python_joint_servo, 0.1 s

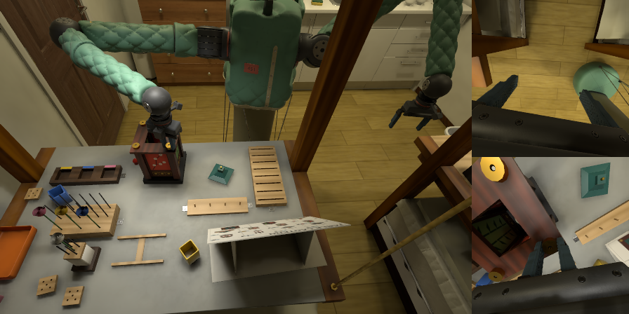R joints 117 70 -115 132 -83 85 -108, 556 -325 236, 0 0 -100, 21 98 0, 24. L joints 33 136 -63 135 107 -51 3, 289 658 205, 0 0 -100, 0 -100 0, 110. Torso joints 652. Base. Camera 1149 -37 937, -63 -3 -78, -10 99 3
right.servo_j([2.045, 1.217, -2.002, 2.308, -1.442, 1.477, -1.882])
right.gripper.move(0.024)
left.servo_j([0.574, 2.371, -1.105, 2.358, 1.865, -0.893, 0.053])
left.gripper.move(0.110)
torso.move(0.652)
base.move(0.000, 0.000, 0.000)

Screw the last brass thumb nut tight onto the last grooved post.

right.servo_j([2.059, 1.215, -2.019, 2.308, -1.440, 1.470, -1.412])
right.gripper.move(0.010)
left.servo_j([0.573, 2.370, -1.106, 2.358, 1.864, -0.892, 0.054])
